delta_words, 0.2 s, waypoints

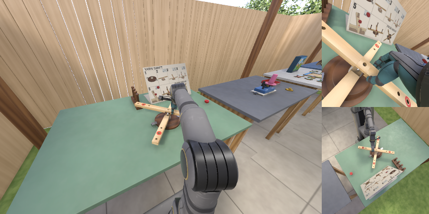R 76 381 543, -12 99 4, 31 0 95, 26, tips 12 19 104, 17 58 105, 3 58 105. Base. Camera 469, 0 55 84, 100 0 0

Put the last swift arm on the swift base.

R left 4 down 1 cw 1 close 15t502524492i500483494m500493497 B500500500
